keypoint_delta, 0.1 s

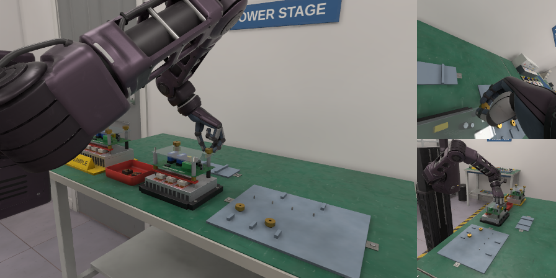R 5 200 707, 0 100 0, 99 0 15, 10, tips 17 29 104, 20 49 104, 5 54 105, -9 36 47, -18 35 43. Base. Camera 324, 1 24 97, 100 -2 0

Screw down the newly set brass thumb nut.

R500500499510499503491499497t502517494i499494499m499486494r500499500l500500500 B500500500
